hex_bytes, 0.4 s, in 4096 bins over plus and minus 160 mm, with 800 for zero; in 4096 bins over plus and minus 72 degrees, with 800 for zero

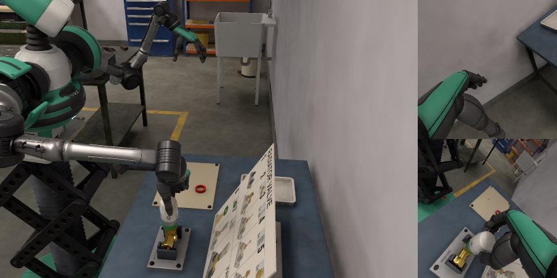R -104 579 721, -1 100 0, -5 0 100, 36, tips 10 20 124, 25 70 126, 6 71 125, -10 43 56, -22 42 51. L -84 428 1470, 0 100 0, -99 0 11, 96, tips 15 12 123, 21 -106 124, 4 -106 125, -13 -107 122, -28 -104 102. Base. Camera 726, 0 48 88, 100 0 0

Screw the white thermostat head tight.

7FF8057E98008037A8A397686E284182088F81C803886827800800800800800800800800800800800800000800800800800800800800800800800800800800800800800800800
